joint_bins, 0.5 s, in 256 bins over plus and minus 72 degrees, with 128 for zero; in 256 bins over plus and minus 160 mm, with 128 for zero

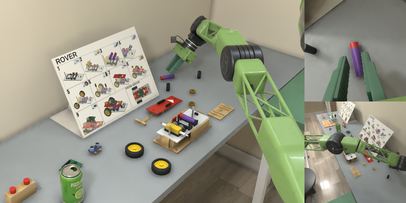R joints 20 75 30 39 87 70, 1146 -225 832, 7 64 -77, 99 -11 0, 22. Torso joints 570. Base. Camera -354 759 1794, 73 -44 -53, -49 -87 4

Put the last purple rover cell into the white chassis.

127 129 130 129 126 127 74 128 128 128 128
